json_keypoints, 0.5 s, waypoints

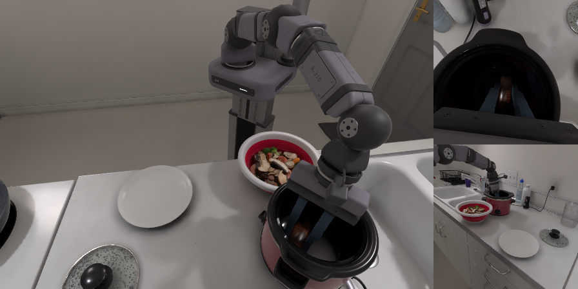R 498 446 52, 28 -4 -96, -2 -100 3, 34. Camera 776 443 537, -58 -44 -68, -60 80 -1
{"arm": {"points": [464.4, 450.4, 166.9, 498.5, 472.8, 50.9, 497.2, 418.8, 52.7]}}

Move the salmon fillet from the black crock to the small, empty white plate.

{"arm": {"points": [463.7, 453.9, 240.6, 498.0, 477.1, 124.9, 497.0, 424.2, 126.1]}}
